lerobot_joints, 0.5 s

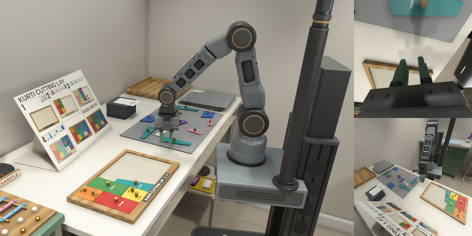R joints 0 8 131 1 40 -96, 387 1 72, 0 1 -100, -99 -10 0, 25. Torso joints 424. Base. Camera 255 1140 651, 7 -92 -39, -99 -10 5
{"j1.pos": 0.0, "j2.pos": 8.4, "j3.pos": 131.3, "j4.pos": 0.5, "j5.pos": 40.4, "j6.pos": -96.2, "grip.pos": 27, "t1.pos": 424.4, "forward.pos": 0.0, "left.pos": 0.0, "turn_left.pos": 0.0}

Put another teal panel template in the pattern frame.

{"j1.pos": 17.6, "j2.pos": 9.5, "j3.pos": 133.9, "j4.pos": 0.1, "j5.pos": 36.8, "j6.pos": -114.8, "grip.pos": 27, "t1.pos": 424.5, "forward.pos": 0.0, "left.pos": 0.0, "turn_left.pos": 0.0}
